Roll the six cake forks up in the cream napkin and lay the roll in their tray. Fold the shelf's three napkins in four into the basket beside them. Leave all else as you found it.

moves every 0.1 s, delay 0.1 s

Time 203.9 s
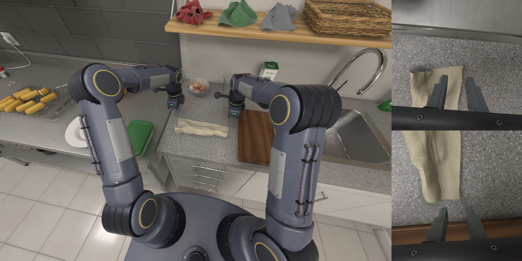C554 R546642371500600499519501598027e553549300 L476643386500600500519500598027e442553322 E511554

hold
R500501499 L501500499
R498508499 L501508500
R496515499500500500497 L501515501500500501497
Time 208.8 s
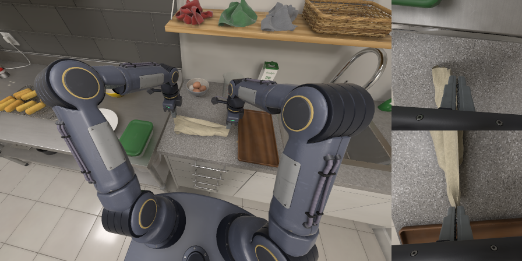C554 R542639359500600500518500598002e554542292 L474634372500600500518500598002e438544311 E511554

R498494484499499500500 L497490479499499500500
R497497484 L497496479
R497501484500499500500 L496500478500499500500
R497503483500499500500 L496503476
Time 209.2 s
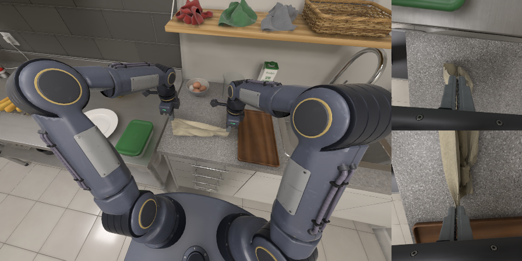C554 R540637352500600499517501598002e555539287 L472630364500600500517500598002e435540303 E511554

R497504482500499500500 L496505476500499500500
R497505482500499500500 L496507476500499500500
R497506482500499500500 L496509476500498500500
R497507484500498500500 L496509478
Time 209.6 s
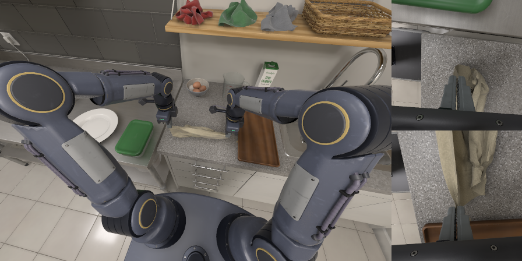C554 R539640345500600500516500599002e555537283 L471633354500600500516500599002e433537296 E511554

R497508485 L496510480500499500500
R498509486500499500500 L497511482500499500500
R498510487500499500500 L497513484500499500500
R498511488 L497516485500499500500
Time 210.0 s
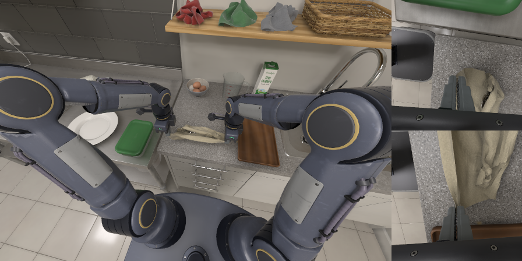C554 R538643340500600500514500599002e555536281 L469638346500600500514500599002e432536292 E511554

R498513489500499500500 L498519485500499500500
R498514489500498500500 L498521486500499500500
R498515490 L498522488500499500500
R499516490 L498525488500499500500
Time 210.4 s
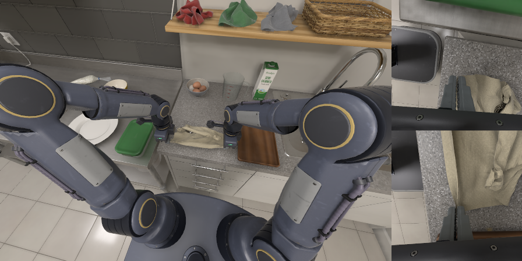C554 R537649335500600500512500599002e554536281 L468646341500600500512500599002e432536293 E511554

R500516492500499500500 L499524490500498500500
R500510494 L499515493
R500503498 L500504498
hold
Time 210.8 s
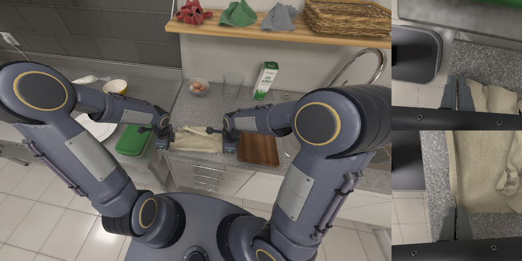C554 R537655333500600499511500599002e553537283 L467655337500600500510500599002e433538297 E511554

hold
hold
R500502499500500500510 L500502499500500500510
R500504499500500500506 L500505499500500500505
R500504499 L500505499
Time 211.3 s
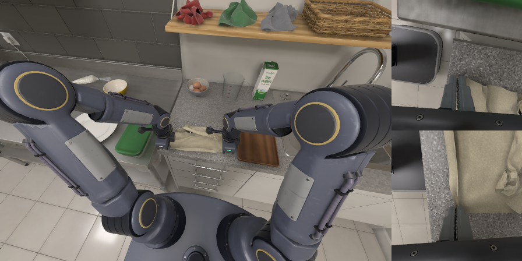C554 R537655333500600500511500599002e553537284 L467655338501600500510500599002e433538298 E511554

R501502499500500500512 L500503499500500501511
R501501498
L501500499
hold
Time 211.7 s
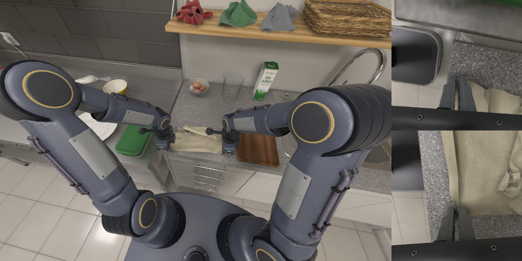C554 R537656333500600499511500599006e552538285 L467657338500600500510500599005e434539299 E511554

hold
hold
R500499499500500500508 L500499499500500500509
hold
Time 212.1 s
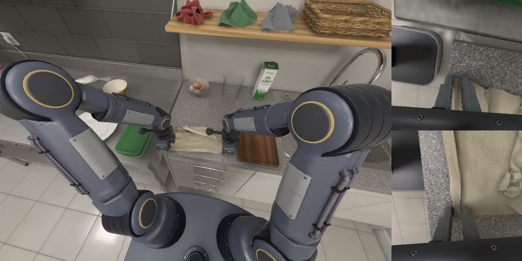C554 R537656333500600499511501599020e552538285 L467657338500600500510500599020e434539299 E511554

hold
R500497498 L500497497
R500493496501500500504 L500493496501500500503
R500488494 L500488494
R499485493 L499485493
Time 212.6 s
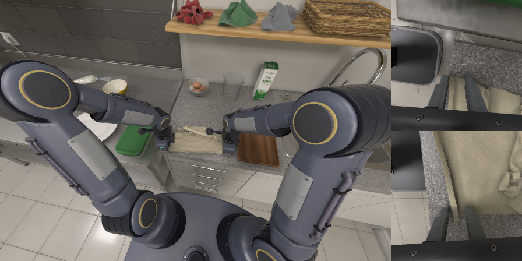C554 R536655332500600500511500599026e553537283 L467656337500600500510500599025e433538298 E511554

R499484494 L499484494
R499485495500500500505 L500485495500501500506
R499488499500501500500 L501487500
R499490503500502500503 L503490505499502500503
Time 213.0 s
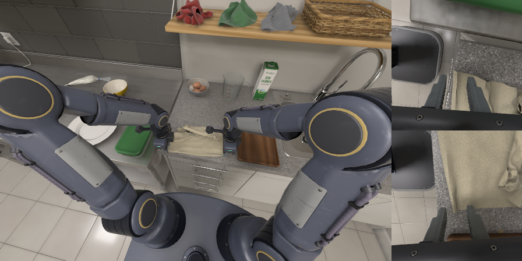C554 R536649330500600500511500599031e554534278 L467649335500600501511499599031e432536291 E511554

R498491508500502500500 L505491513500502500500
R498491511500502500504 L506492518500502500503
R497492515500503500500 L508491524500502500500
R496492518500503500503 L510492529500503500503
